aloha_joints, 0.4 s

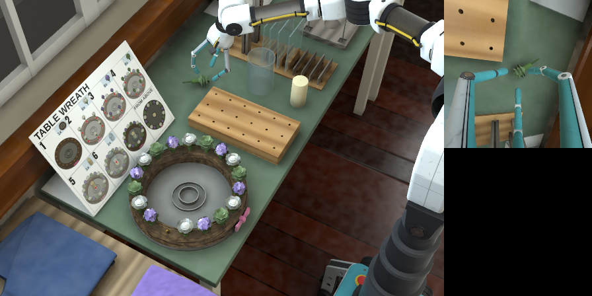R joints 83 29 -97 61 85 -61 52, 798 -230 843, 26 10 -96, 92 -32 21, 54, tips 0 -33 199, 29 16 200, -29 17 199. Torso joints 375. Base. Camera -1 936 2229, 33 -52 -78, -85 -53 -1
[1.443, 0.507, -1.692, 1.069, 1.475, -1.063, 0.909, 0.31, 0.000, -0.033, 0.199, 0.029, 0.016, 0.200, -0.029, 0.017, 0.199, 0.375, 0.000, 0.000, 0.000]

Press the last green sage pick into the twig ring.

[1.435, 0.497, -1.693, 1.054, 1.470, -1.054, 0.904, 0.31, 0.000, -0.034, 0.199, 0.029, 0.016, 0.200, -0.029, 0.017, 0.199, 0.375, 0.000, 0.000, 0.000]
